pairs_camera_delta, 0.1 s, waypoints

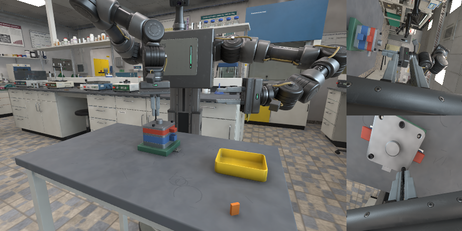R -69 -11 680, 1 97 23, -98 5 -19, 4. L 153 -64 565, -100 0 2, -1 -97 -23, 24. Camera 267, 0 -97 -23

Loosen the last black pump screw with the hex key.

R: position x=+0 y=-1 z=+0 rotation rx=+0.1 ry=-5.5 rz=-1.2 grip=-4 | L: position x=+0 y=+0 z=+0 rotation rx=+0.1 ry=+0.6 rz=-0.1
